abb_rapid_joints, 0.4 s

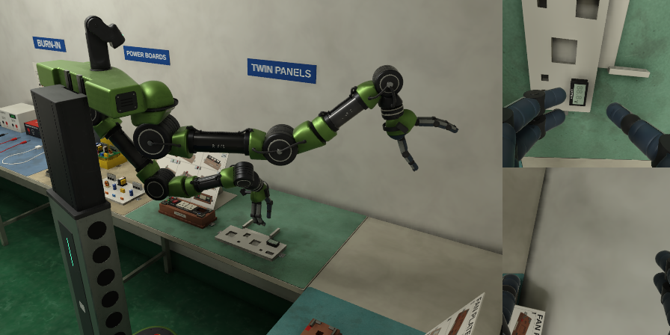R joints 50 82 49 0 -116 0, 597 -841 1366, 52 -63 -58, 37 -45 81, 126, tips 0 -75 146, 12 73 146, -12 74 147. L joints -56 32 76 -38 -84 -111, 488 -268 939, 10 -14 -99, 97 25 6, 39, tips 0 28 146, 12 -28 146, -12 -27 146. Torso joints 639. Base. Camera -551 -1365 1831, 61 68 -41, 74 -67 -2
T_ROB_R: MoveAbsJ [50.2,81.5,49.1,0.0,-115.9,0.1], vmax, fine, tool0;
T_ROB_R: g_MoveTo 126.1;
T_ROB_R: Set_thumb [0.0,-74.8,145.6];
T_ROB_R: Set_index [11.5,73.4,146.3];
T_ROB_R: Set_middle [-11.5,73.7,146.7];
T_ROB_L: MoveAbsJ [-56.3,32.1,76.5,-37.7,-84.5,-110.5], vmax, fine, tool0;
T_ROB_L: g_MoveTo 38.8;
T_ROB_L: Set_thumb [0.0,28.4,145.6];
T_ROB_L: Set_index [11.5,-27.6,146.4];
T_ROB_L: Set_middle [-11.5,-27.5,146.4];
Set_torso [639.1];
Set_base [0.0,0.0,0.0];

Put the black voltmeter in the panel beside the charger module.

T_ROB_R: MoveAbsJ [50.1,81.4,49.4,0.0,-116.2,0.1], vmax, fine, tool0;
T_ROB_R: Set_index [11.5,73.5,146.2];
T_ROB_R: Set_middle [-11.5,73.6,146.8];
T_ROB_L: MoveAbsJ [-57.2,47.4,43.7,-36.5,-79.2,-105.2], vmax, fine, tool0;
T_ROB_L: g_MoveTo 39.0;
T_ROB_L: Set_thumb [0.0,28.7,145.7];
T_ROB_L: Set_index [11.5,-27.8,146.4];
T_ROB_L: Set_middle [-11.5,-27.1,147.2];
Set_base [-0.1,0.0,0.0];
